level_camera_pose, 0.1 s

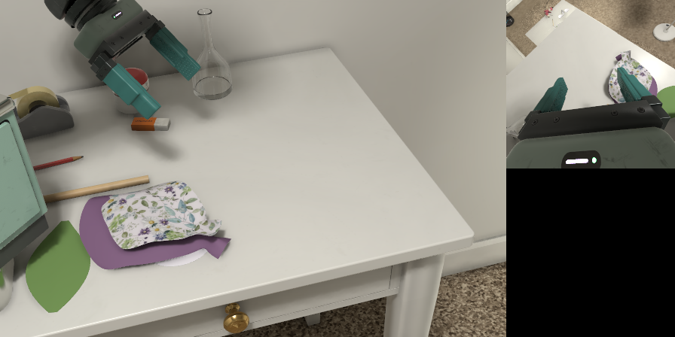R -133 411 709, 66 68 -31, -42 0 -91, 94. Camera 1326, -3 62 79, 100 5 0
R467603427566568469458500409094

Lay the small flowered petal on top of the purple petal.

done
